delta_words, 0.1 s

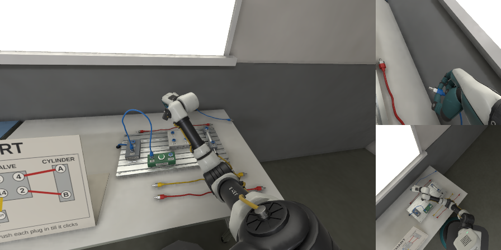R -74 443 645, -7 88 47, -69 -39 61, 3, tips 18 34 105, 18 59 108, 6 45 62, -10 43 56, -22 42 50. Base. Head -41 36. Camera 565, 5 65 76, 100 -7 0

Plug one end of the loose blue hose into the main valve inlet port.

R right 10 up 8 near 8 tipaway 6 ccw 6 tipright 5 close 3t501508496i502490494m500500500r500500500l500500500 B500500500
